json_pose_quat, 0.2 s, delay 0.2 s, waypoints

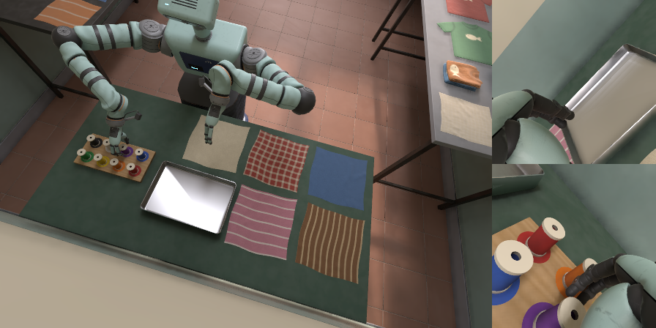R 579 -209 835, 1 1 -100, 100 -1 1, 44, tips 12 11 105, 18 68 106, 3 67 105. L 486 161 1013, 0 0 -100, -100 0 0, 81, tips 13 10 103, 18 -89 104, 3 -89 105. Base. Camera 926 347 1754, -42 -4 -91, -26 96 8
{"right": {"position": [0.579, -0.209, 0.835], "rotation": [0.002, -0.710, -0.704, -0.006], "gripper": 0.044, "thumb": [0.012, 0.011, 0.105], "index": [0.018, 0.068, 0.106], "middle": [0.003, 0.067, 0.105]}, "left": {"position": [0.486, 0.161, 1.013], "rotation": [0.001, 0.707, -0.707, 0.000], "gripper": 0.081, "thumb": [0.013, 0.010, 0.103], "index": [0.018, -0.089, 0.104], "middle": [0.003, -0.089, 0.105]}, "base": [0.000, 0.000, 0.000]}

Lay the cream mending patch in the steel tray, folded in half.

{"right": {"position": [0.579, -0.209, 0.875], "rotation": [0.001, -0.710, -0.705, -0.006], "thumb": [0.012, 0.010, 0.105], "index": [0.018, 0.068, 0.105], "middle": [0.003, 0.068, 0.105]}}
